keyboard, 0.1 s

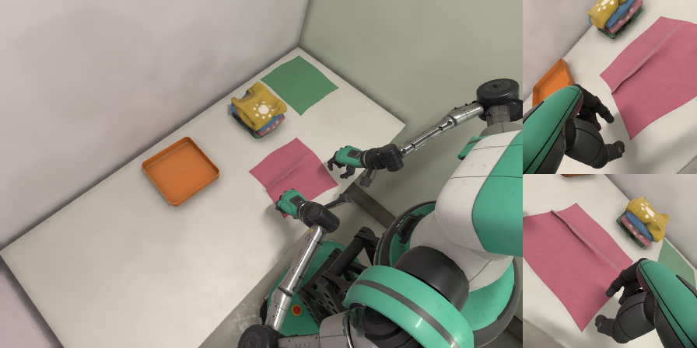R 354 913 501, 0 100 0, -79 0 62, 17, tips 15 24 124, 15 70 125, 6 44 74, -9 40 65, -22 40 59. L 184 910 353, 0 100 0, 54 0 -84, 17, tips 15 -24 125, 15 -69 126, 6 -43 74, -10 -40 66, -22 -39 59. Base. Camera 992, 9 88 46, 100 -10 0

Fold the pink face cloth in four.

L> x1
